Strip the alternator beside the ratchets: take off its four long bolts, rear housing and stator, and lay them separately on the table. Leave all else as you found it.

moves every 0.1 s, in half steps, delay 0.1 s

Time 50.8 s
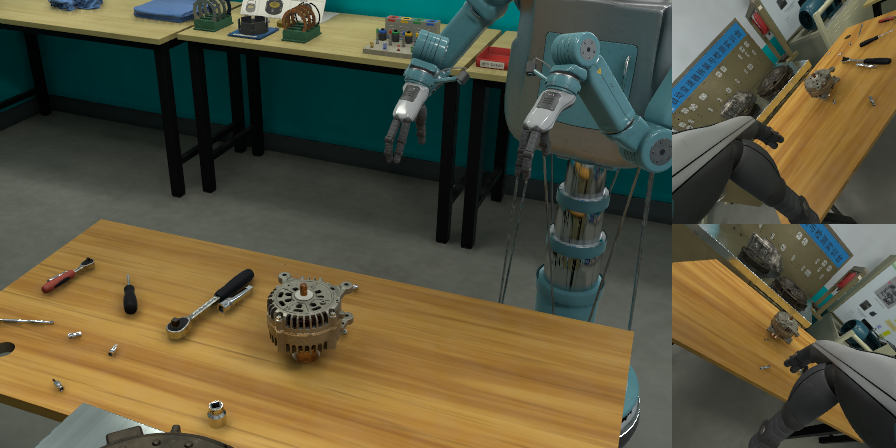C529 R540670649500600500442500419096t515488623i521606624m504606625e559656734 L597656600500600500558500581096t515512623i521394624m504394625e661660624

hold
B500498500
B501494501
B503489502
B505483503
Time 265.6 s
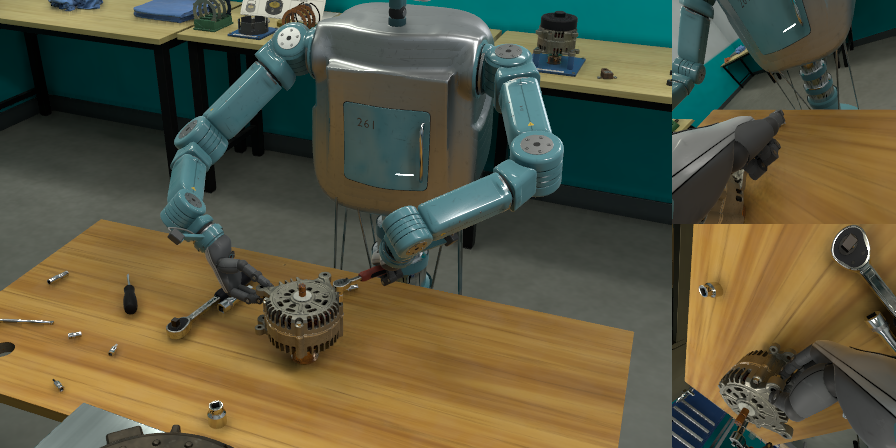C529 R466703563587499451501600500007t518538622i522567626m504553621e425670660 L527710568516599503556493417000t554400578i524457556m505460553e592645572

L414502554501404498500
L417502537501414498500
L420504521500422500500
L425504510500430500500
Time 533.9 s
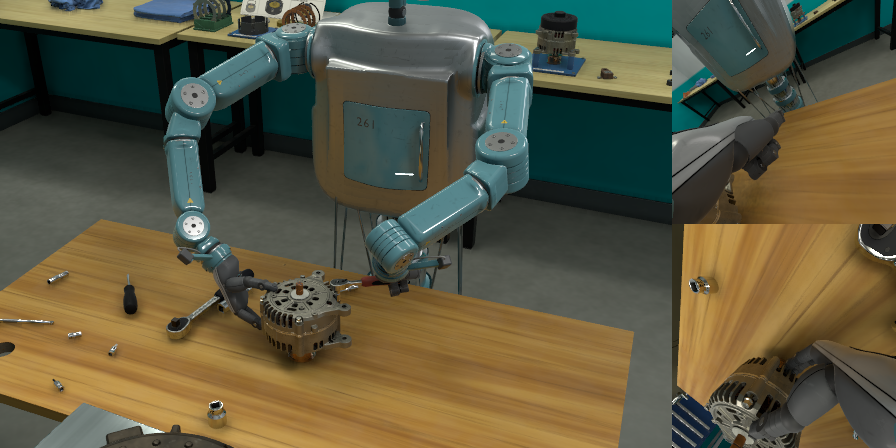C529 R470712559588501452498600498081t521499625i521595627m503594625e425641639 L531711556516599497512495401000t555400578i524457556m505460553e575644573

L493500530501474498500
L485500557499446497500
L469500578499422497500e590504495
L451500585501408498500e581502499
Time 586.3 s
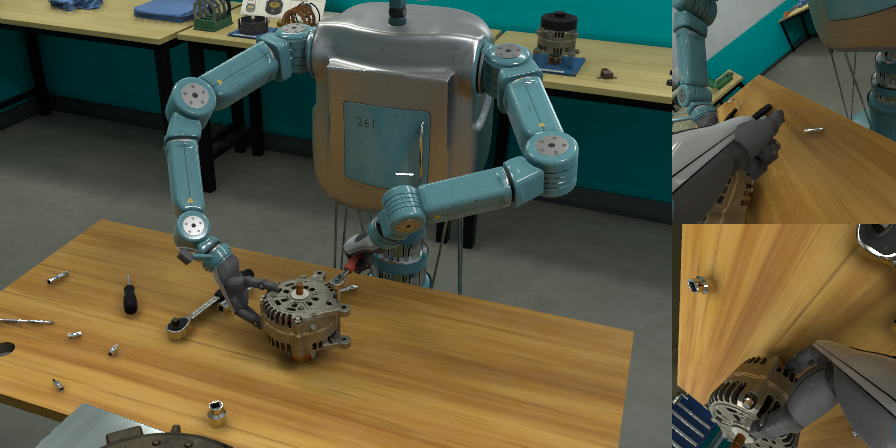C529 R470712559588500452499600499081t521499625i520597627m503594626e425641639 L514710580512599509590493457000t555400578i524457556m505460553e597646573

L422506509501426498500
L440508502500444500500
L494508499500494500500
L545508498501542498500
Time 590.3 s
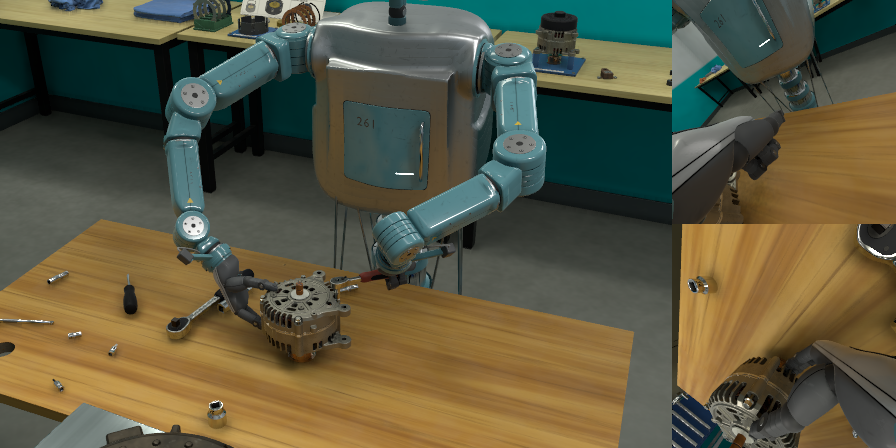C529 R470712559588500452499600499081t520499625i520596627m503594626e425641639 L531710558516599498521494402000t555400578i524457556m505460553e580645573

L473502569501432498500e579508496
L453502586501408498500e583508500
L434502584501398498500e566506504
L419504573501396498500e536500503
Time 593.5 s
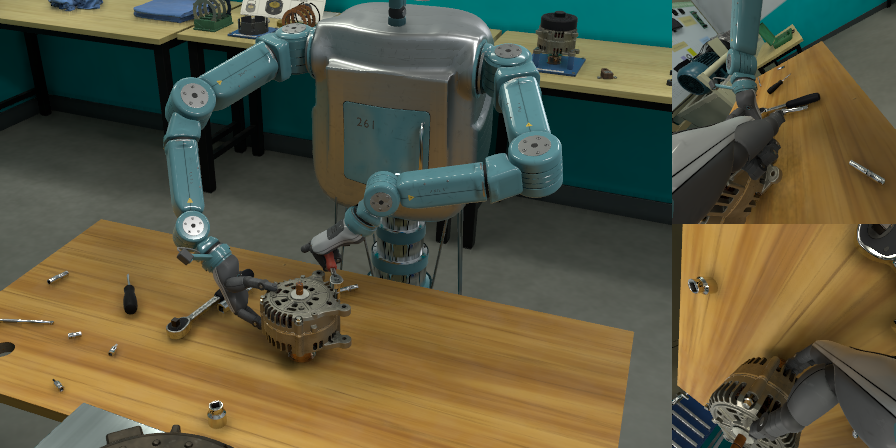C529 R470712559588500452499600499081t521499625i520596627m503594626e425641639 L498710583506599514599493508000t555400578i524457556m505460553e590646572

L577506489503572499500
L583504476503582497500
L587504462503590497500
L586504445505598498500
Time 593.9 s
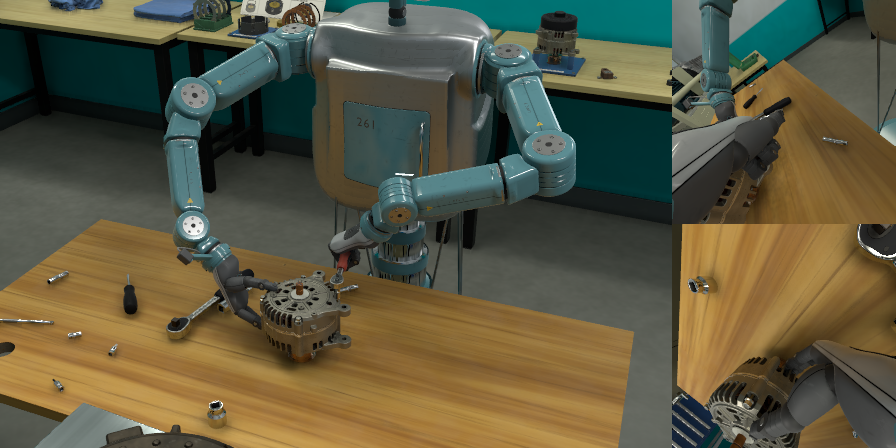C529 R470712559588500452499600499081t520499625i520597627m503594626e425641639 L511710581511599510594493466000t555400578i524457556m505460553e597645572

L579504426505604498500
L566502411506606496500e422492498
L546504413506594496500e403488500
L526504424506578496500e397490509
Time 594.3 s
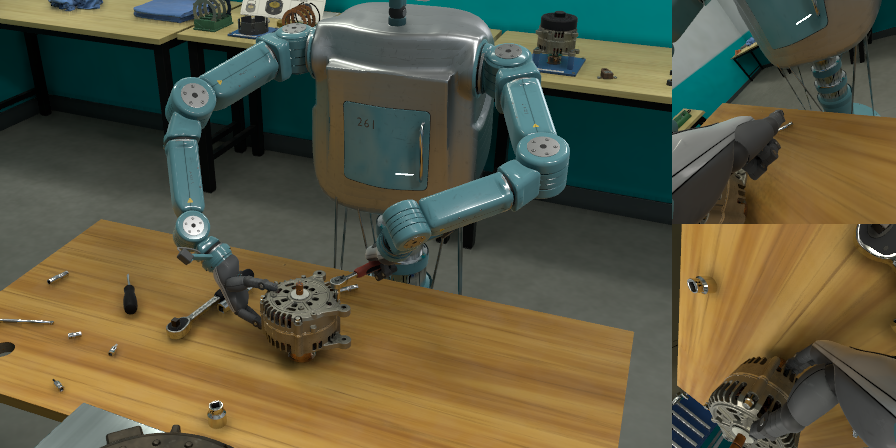C529 R470712559588500452499600499081t520499625i520597627m503594626e425641639 L528710567516599501549494413000t555400578i524457556m505460553e590646572

Rt507558489 L507504470503532497500e452496505
L493502525502478496500
L478502564500436496500
L456504583500412496500
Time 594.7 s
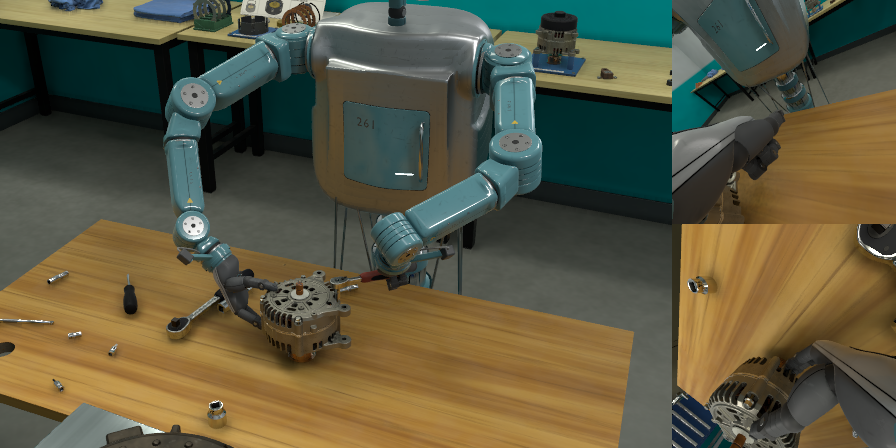C529 R470712559588500452499600499081t520499625i520597627m503594626e425641639 L530710560516599499527494404000t555400578i524457556m505460553e583645572

L437504586501400498500e568506504
L421506574501396498500e542498504
Rm500481498 L413506557501400498500e512494499
L413506538501410498500e486492496
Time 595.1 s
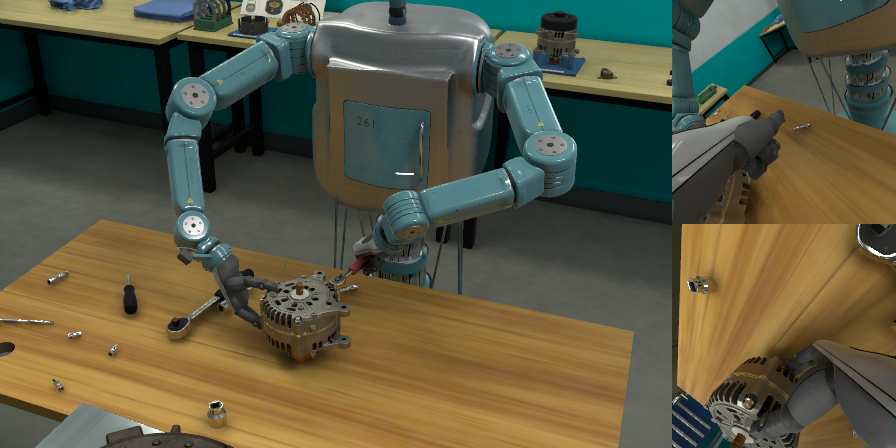C529 R470712559588500452499600499081t520499625i520597627m503594626e425641639 L518710578514599507582493443000t555400578i524457556m505460553e597646573

L418508522500420500500e467490496
L424508508500428500500
L445506501503448499500
L498506499503498499500
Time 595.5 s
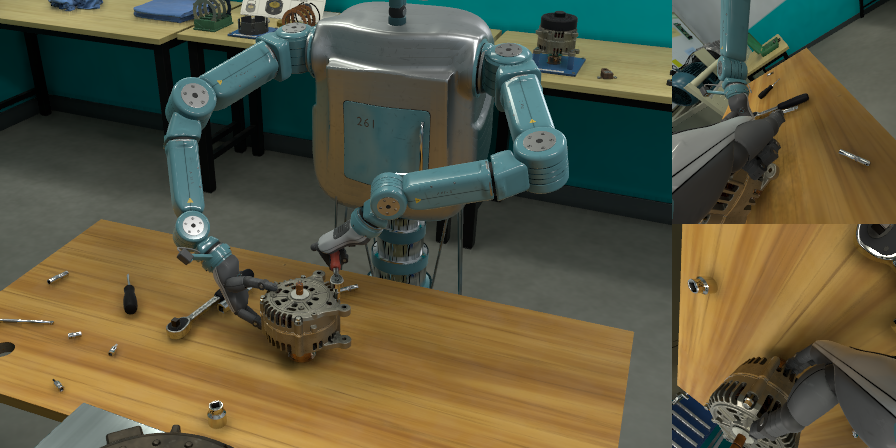C529 R470712559588500452499600499081t520499625i520597627m503594626e425641639 L500710583507599513600493500000t555400578i524457556m505460553e591643572

L547508497501544498500
L576508488501570498500
L580504479503578497500
L586504464505588498500e521526507
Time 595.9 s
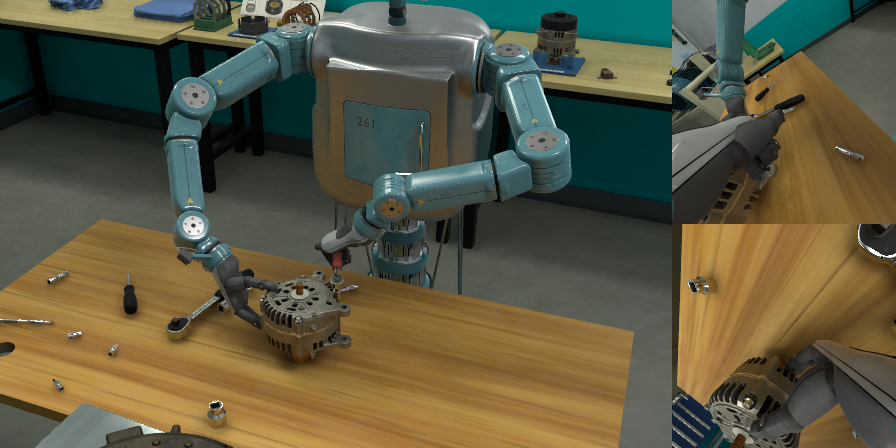C529 R470712559588500452499600499081t520499625i520597627m503594626e425641639 L506710583509599512598493482000t555400578i524457556m505460553e594643572

L589506444505600498500
L583504428505606498500
L567502414506606496500
L547502414506596496500e404486499
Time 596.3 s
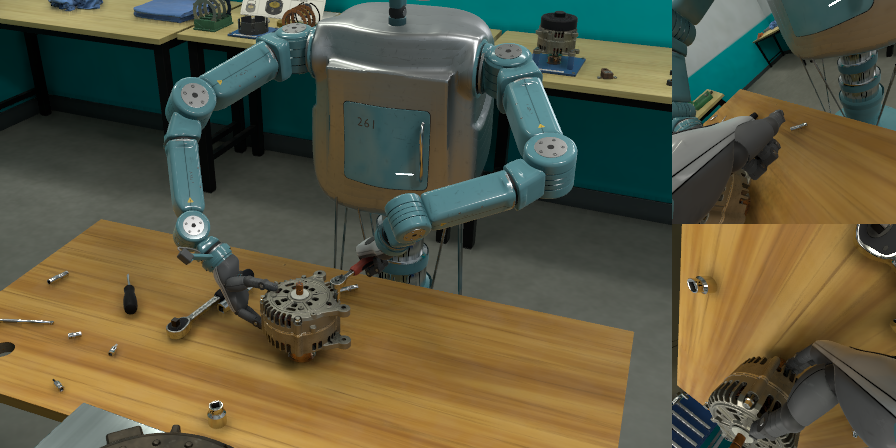C529 R470712559588500452499600499081t520499625i520597627m503594626e425641639 L524710572514599504566494425000t555400578i524457556m505460553e595647573

L527502420504582495500e395482505
L512502444503556497500e416486511
L503502475503526497500
hold
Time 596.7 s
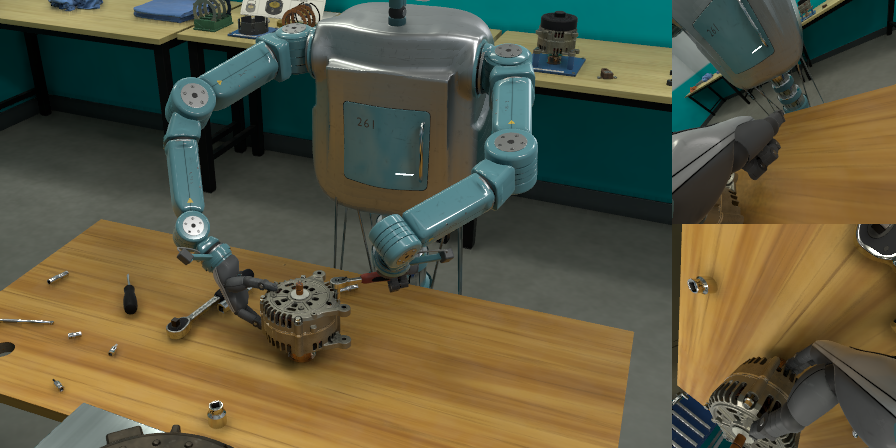C529 R470712559588500452499600499081t520499625i520597627m503594626e425641639 L531710557515599497515495401000t555400578i524457556m505460553e578644573

hold
L499500502
L499500508502494496500
L493500530502472496500
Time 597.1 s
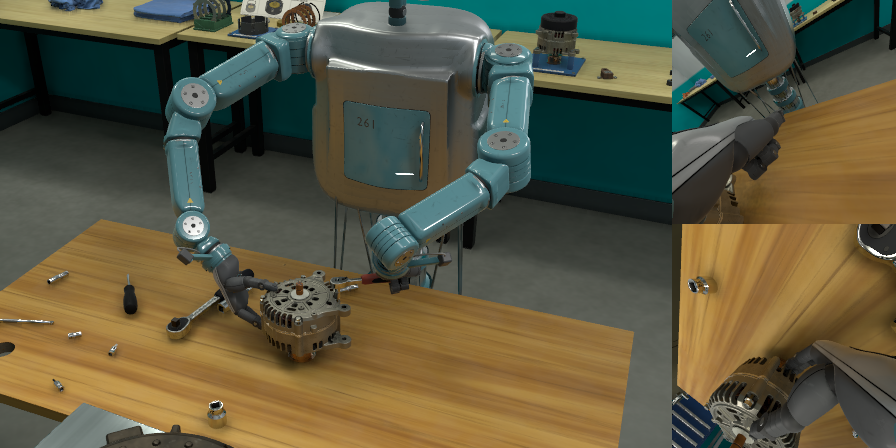C529 R470712559588500452499600499081t520499625i520596627m503594626e425641639 L531710556515599497512495401000t555400578i524457556m505460553e576644573

L484502556501446498500
L467502579501420498500
L447502588501404498500e581506501
L427502584501396498500e558498502
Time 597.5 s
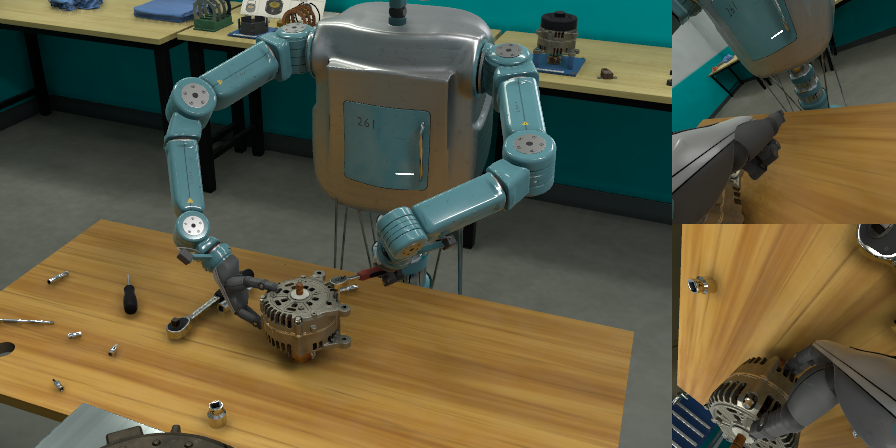C529 R470712559588500452499600499081t520499625i520597627m503594626e425641639 L528710566516599501546493411000t555400578i524456556m505460553e589646572

L417500568501398498500e529494500
L412500548502406501500e501492498
L416500530502416501500e480484495
L421502515502424501500
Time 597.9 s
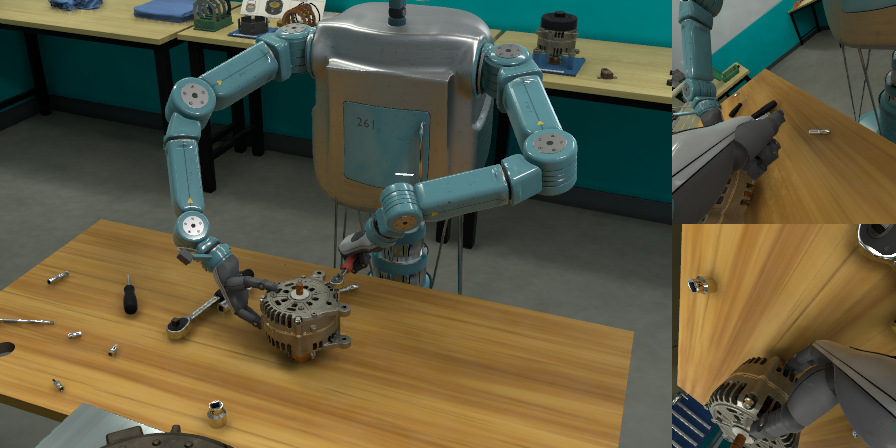C529 R470712559588500452499600499081t520499625i520597627m503594626e425641639 L512711581512599510593492464000t555400578i524456556m505460553e596644572

L425502506502430501500
hold
L514500498502514501500
L559500496503554499500
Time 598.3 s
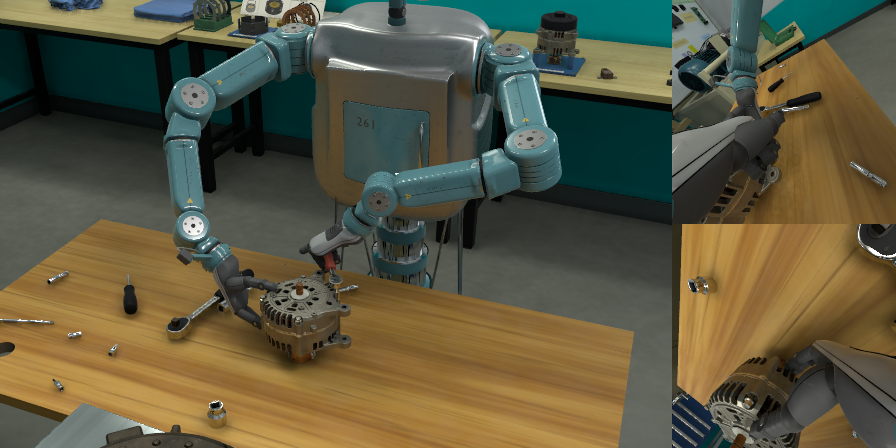C529 R470712559588500452499600499081t520499625i520596627m503594626e425641639 L498711584506599514599492509000t555400578i524456556m505460553e588643572

L578498487504574500500
L579500476504580500500e538526508
L582502460504588500500e518530508
L584500441505598498500e489518504
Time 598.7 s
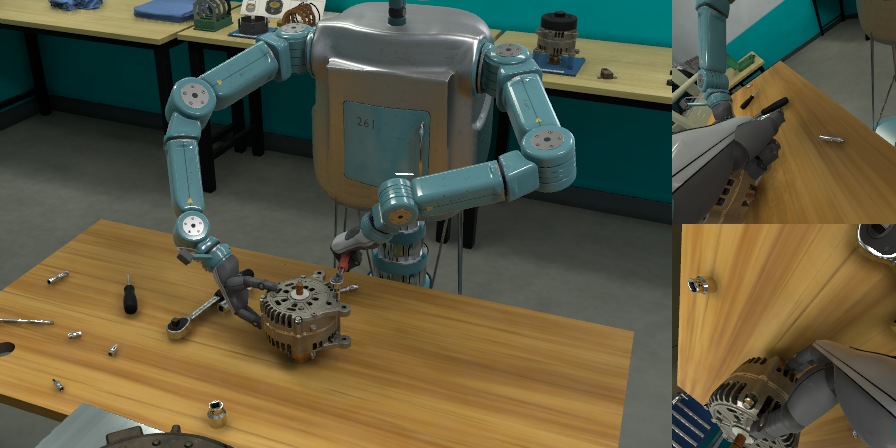C529 R470712559588500452499600499081t520499625i520596627m503594626e425641639 L512710581512599510593492464000t555400578i524456556m505460553e596644572

L577500425507604499500e456504500
L561502413507604499500e424494499
L540500415505592498500e405490501
L524500427503574497500e403492507
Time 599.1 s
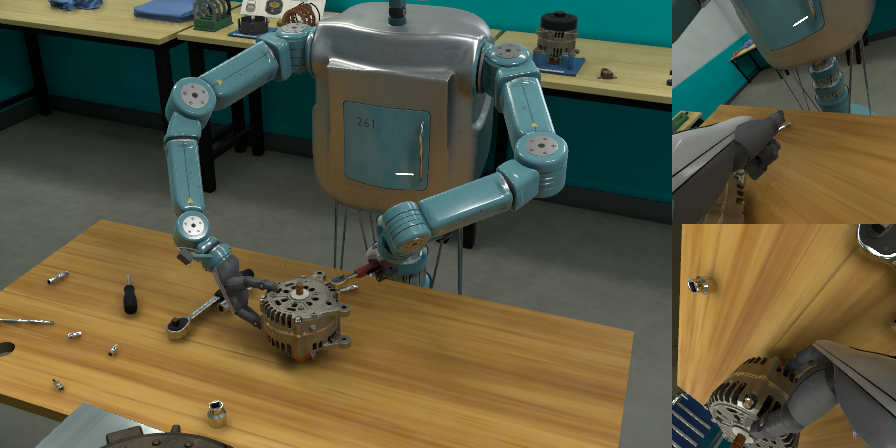C529 R470712559588500452499600499081t520499625i520597627m503594626e425641639 L528710567516599501547494412000t555400578i524457556m505460553e590646572

L507502475503528497500e458498505
L491500529502474496500e529504498
L474500567500432496500e576506497
L453502586501408498500e583508500
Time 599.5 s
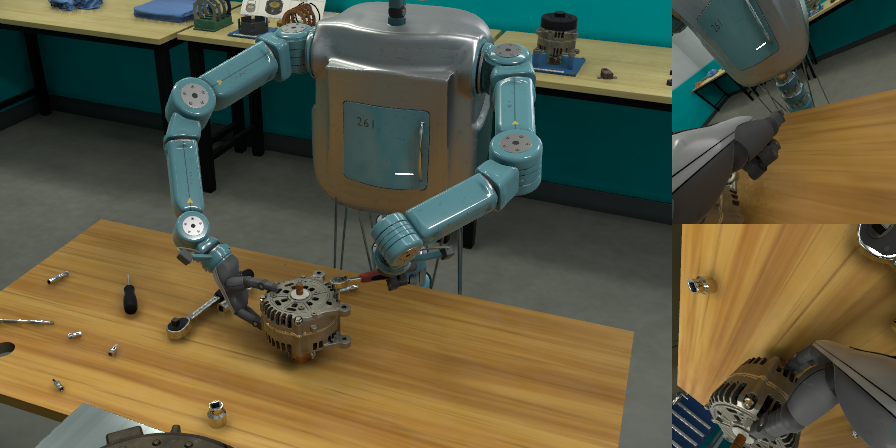C529 R470712559588500452499600499081t520499625i520597627m503594626e425641639 L530710561516599499528494404000t555400578i524457556m505460553e583645572

Rt505557489 L428502586501396498500e566508505
R499502502500500500500t501557490 L509500475502524496500e474498499
Rt492553491i498466501m501480498
hold
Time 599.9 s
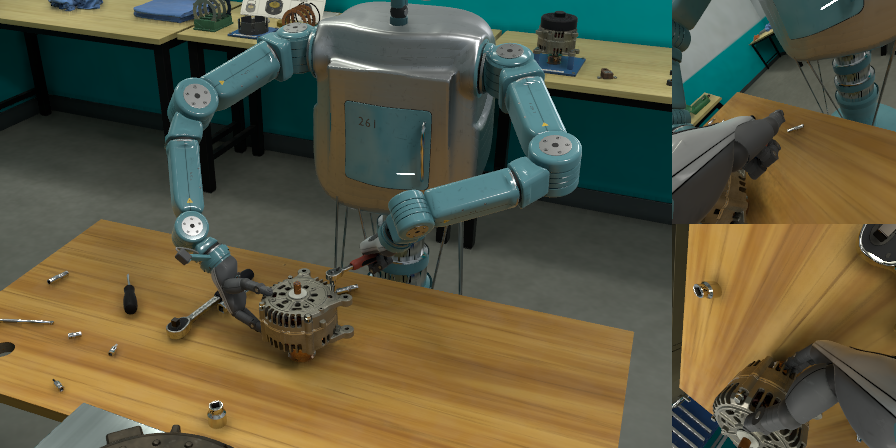C529 R469712558587501451497600497081t529501625i521598626m503595626e426641639 L526710572514599501563492423000t555400578i524459555m505459553e596646573

Rt495553491i501467501 L501498492
Ri501469501
Rt496553491
hold
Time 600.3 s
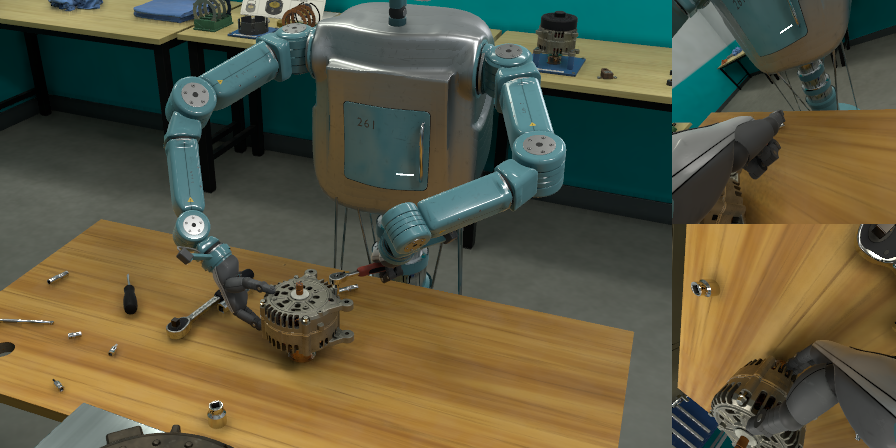C529 R470712558587501451498600499081t526500625i519596627m503595626e425640639 L529710567516599500546493411000t555400578i524458556m505459554e591645572

Rt497553491
Rm501481498
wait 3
Rt498553491
hold
hold
Rm501481498
hold
Rt499553491
hold
L497500503503506497500
Rm500481498 L498500505505514498500
L499502497504520502500
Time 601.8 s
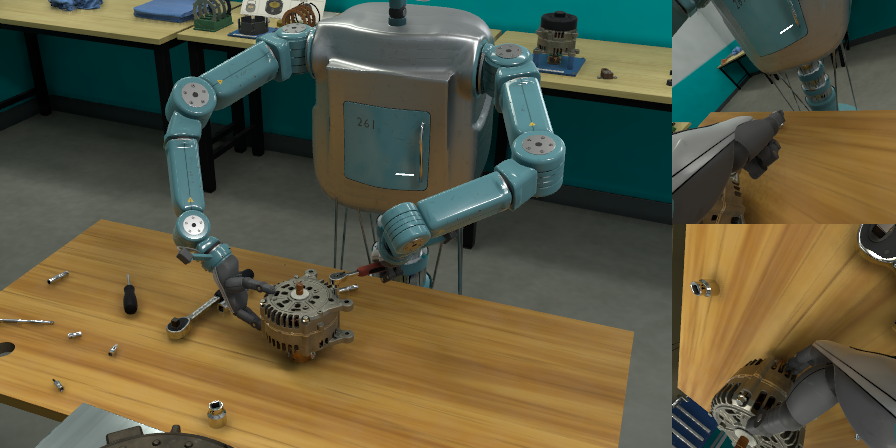C529 R470712558587502451497600499081t526500625i520596627m503595626e425640639 L529710567516599500545493411000t555400578i524458556m505459554e590645572

R497502503t499553491i500470501 L500502489500520504500
L499500488499516506500
Rt500553491 L496500494499510506500
L496500500497504507500
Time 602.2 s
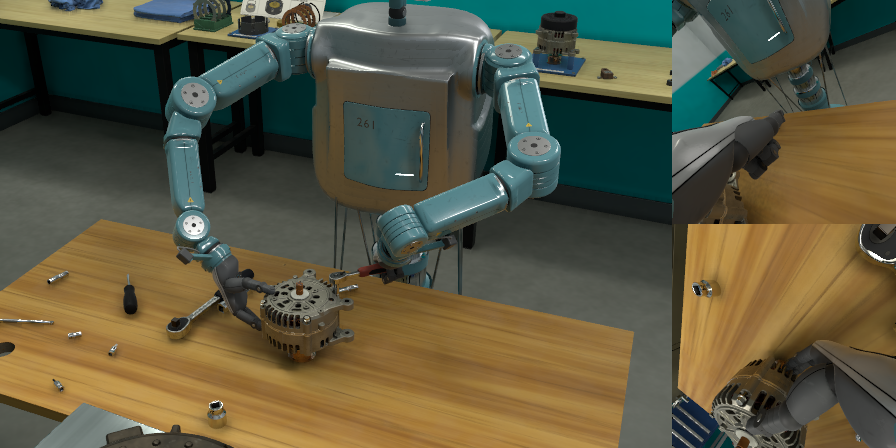C529 R469712558587502451497600498081t526500625i520596627m502595626e425640639 L529710565512599499535494406000t555400578i524457556m505459553e589646572

L493498506497498507500
L493498501497502507500
L494498493496510509500
L496498494496508509500
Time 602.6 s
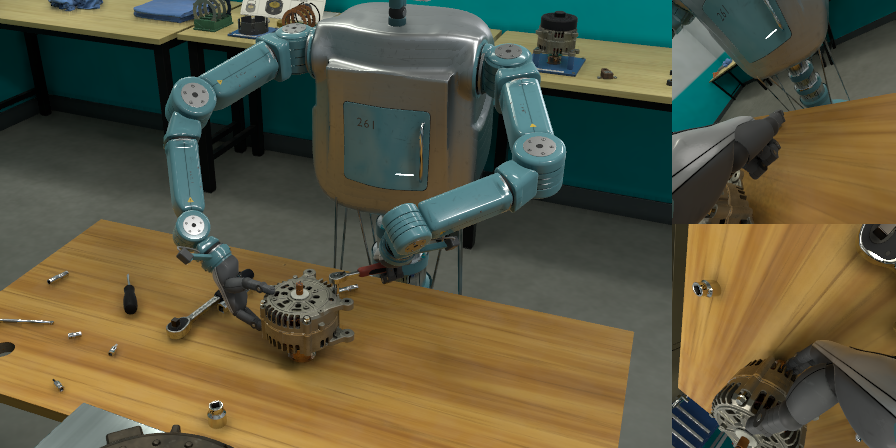C529 R470712558587502451497600498081t527500625i520596627m502595626e425640639 L528710565507600496535494407000t555400578i524457556m505459554e591646572

L493496501499500508500
L493492506
L495492502498502504500
hold
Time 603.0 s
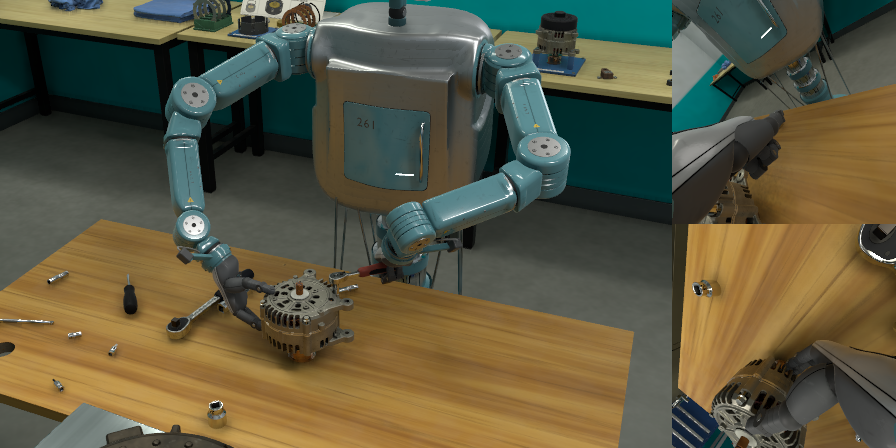C529 R469712558587502451497600498081t527500625i520596627m502595626e425640639 L527710564502600494534494406000t555400578i524457555m505459554e593646572

Rt500553491 L496496498499504502500
hold
hold
hold
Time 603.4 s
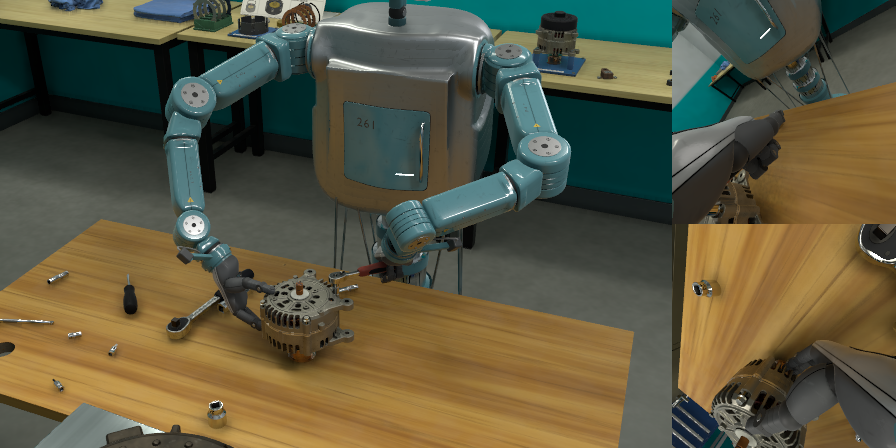C529 R470712558587502451497600498081t527500625i520596627m502595626e425640639 L527709564501600493533493406000t555400578i524457555m505459554e593646572

L497492501
L497480501503502499500
L499462502504502495500
L500452500503502493500
Rt501553491 L502454501503500493500e496470494
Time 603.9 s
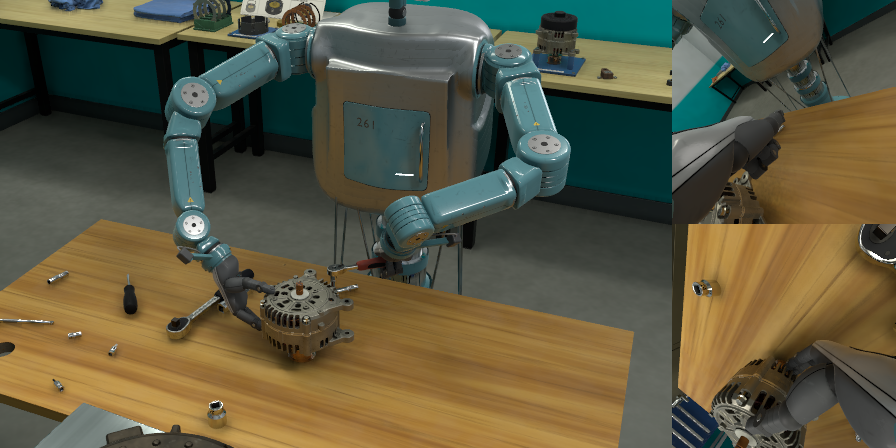C529 R470712558587502451497600498081t527500625i520596627m502595626e425640639 L527706564503600495533494406000t555400578i524457555m505459554e592644572

L502464501502500495500
L502478501502500496500
R495502502502500496500
hold
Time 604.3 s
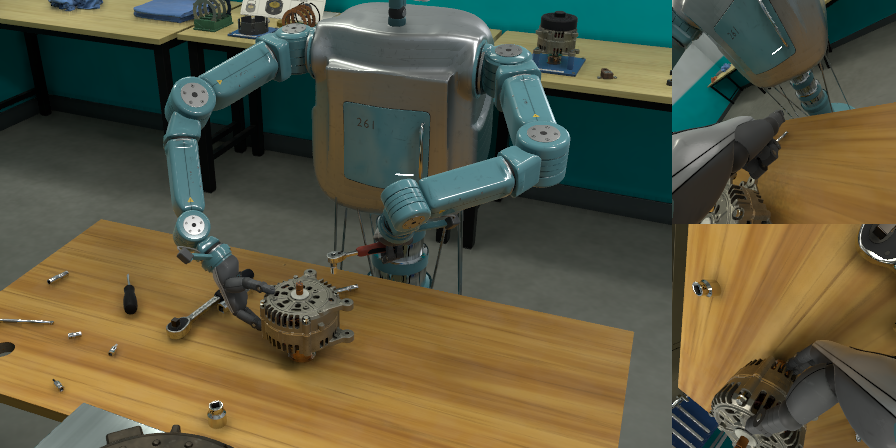C529 R470712558587502451497600498081t527500625i520596627m502595626e425640639 L528698564507600496532494406000t555400578i524457555m505459554e591640571

hold
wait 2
L498500499499500502500
hold
Rm500481498
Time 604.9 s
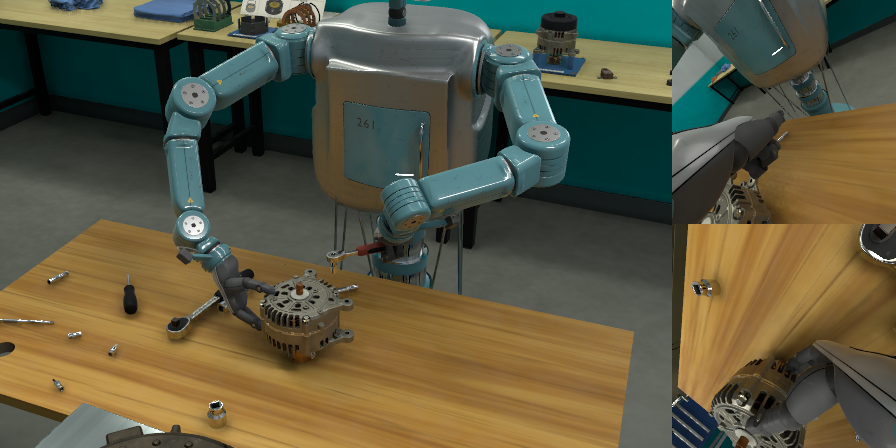C529 R470712558587501452497600498081t527500625i520596627m502595626e425641639 L528698564507600496532494406000t555400578i524457555m505459554e591640571

hold
hold
R497502503
hold
hold
hold
hold
hold
Rt501553491
hold
hold
hold
hold
Rt502553491
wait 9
Ri501470501
hold
hold
R498502505 L497498503501496503500
R500504509502504495500 L494496504502492505500
R502504514503510493500 L492492507503486508500
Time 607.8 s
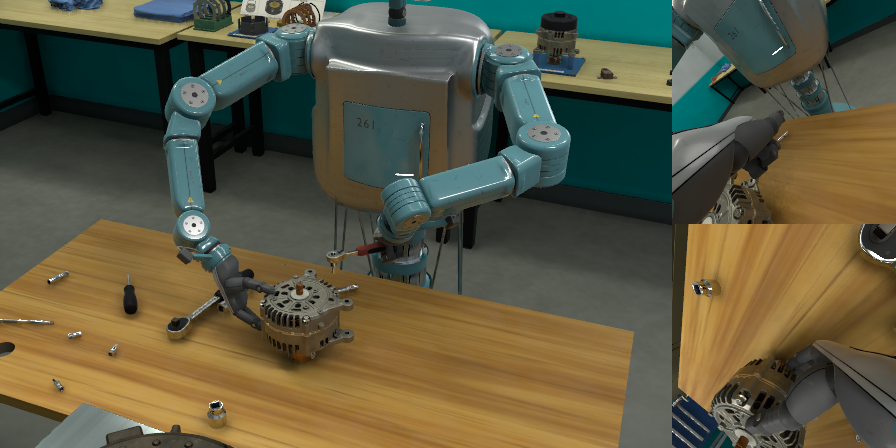C529 R470712558587502451497600498080t528500625i520596627m502595626e425640639 L527698564506600496533494406000t555400578i524457555m505459554e592640571

R507504519505516494500e480508526 L489488510503480508500
R510504522505522494500e474508534 L485484513504474511500
R514506524503530493500e474508534 L481484513504472515500
R516506523503534493500t502554491 L483486514504470515500
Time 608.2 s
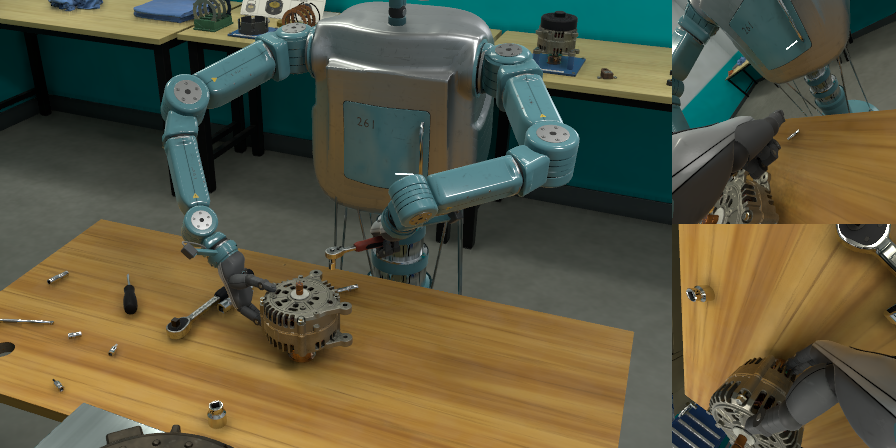C529 R471712561581501442498600499081t527500625i521596627m502595626e421640644 L525696566501600499546499411000t555400578i524457555m505459554e596640571

R516504523502534495500 L482484516504468515500
R519504522502534495500 L482484516504470515500
R520504520502536495500 L482484516504470515500
R520504518503536493500i499471501 L483486514505472513500
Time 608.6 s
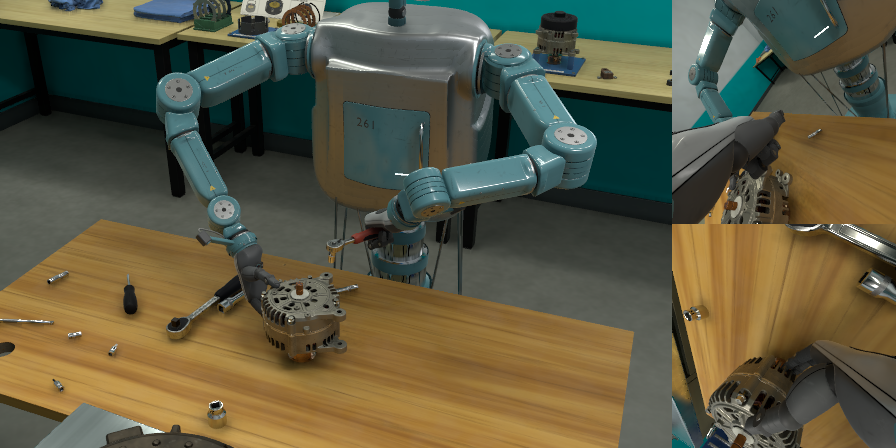C529 R473712564564501424498600499081t528499625i521595627m502594626e417642650 L521693570490600501564507424000t555400578i524457555m505459554e604642573

R521504516501536492500 L488488512504478511500
R522504514501536494500e508560526 L490492508502484510500
R523504512501534494500e514560517 L494494504501490507500
R522504510501532494500
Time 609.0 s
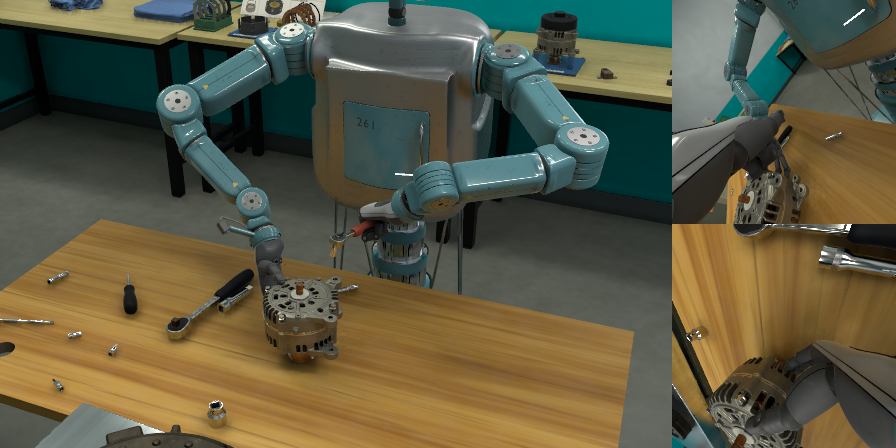C529 R476712566542501409498600500081t527499625i520595627m502595626e417651655 L517690572482598501576514436000t555400578i524457555m505459554e609643574

R520504509501528494500t503554491
R515502507501520494500 L500498500500500500500
R511502505499512493500
R506504505499506493500
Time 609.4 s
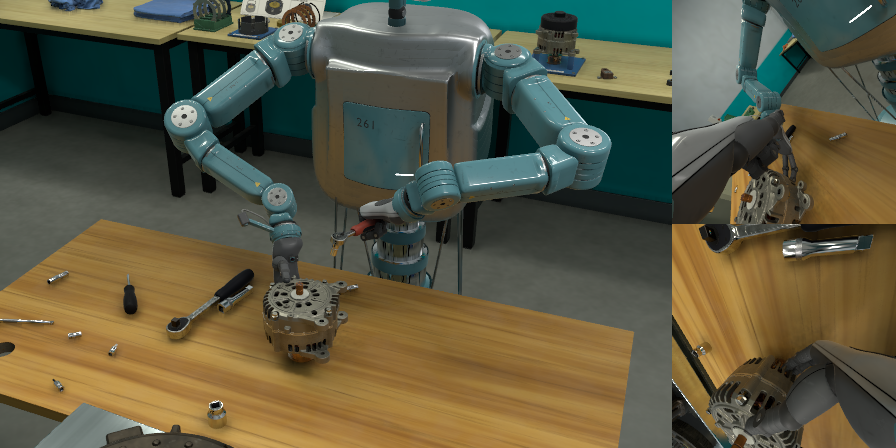C529 R479712567523501403498600501081t527499625i520595627m502595626e421659654 L517690572481598501577516438000t555400578i524457555m505459554e610643574

hold
L500500500
hold
hold
R500500500500500500500t504554490
